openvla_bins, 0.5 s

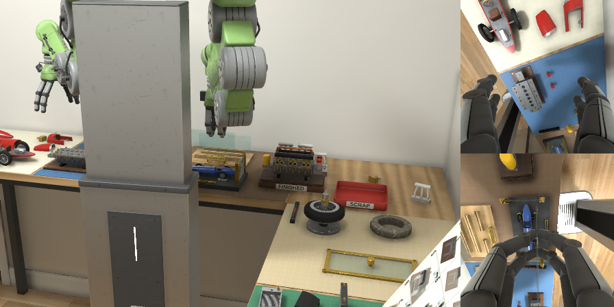R -43 -67 1835, 0 94 35, -25 34 -91, 0, tips 18 -6 146, 18 6 146, -18 6 146, -18 -7 145. L -622 -178 2057, 0 94 34, 59 -27 76, 126, tips 18 74 147, 18 -74 147, -18 -74 147, -18 74 147. Base. Camera 733, 0 -94 -34

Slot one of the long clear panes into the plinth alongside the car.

126 139 126 128 129 130 0 128 128 128 128 128 128 128 128 128 128 128 128 128 128 128 128 128 128 255 128 128 128 128 128 128 128 128 128 128 128 128 128 128 128
